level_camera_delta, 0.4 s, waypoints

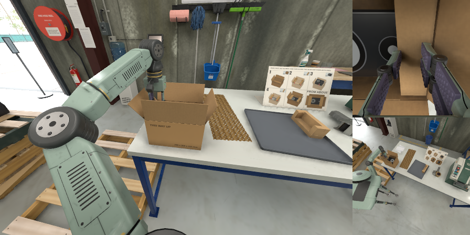R -89 290 504, 1 100 2, -99 1 15, 30. Base. Head -12 35. Camera 456, 0 57 82, 100 0 0

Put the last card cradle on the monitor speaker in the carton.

R565414479519452493542 B500500500 E500500
